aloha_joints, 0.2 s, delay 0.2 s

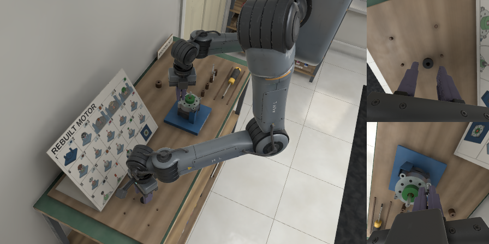R joints -3 -3 -35 95 -38 -97 -50, 308 28 151, 0 0 -100, 84 54 0, 8. L joints -18 -6 36 98 -30 -78 -121, 252 408 58, 0 0 -100, 91 -41 0, 37. Torso joints 651. Base. Camera -37 849 1087, 23 -59 -78, -90 -44 6
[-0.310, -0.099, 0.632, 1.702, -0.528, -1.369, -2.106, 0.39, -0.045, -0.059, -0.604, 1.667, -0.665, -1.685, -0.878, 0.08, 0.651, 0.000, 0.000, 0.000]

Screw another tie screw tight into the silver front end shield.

[-0.310, -0.099, 0.632, 1.702, -0.528, -1.369, -2.106, 0.39, -0.035, -0.047, -0.617, 1.647, -0.661, -1.661, -0.868, 0.05, 0.651, 0.000, 0.000, 0.000]
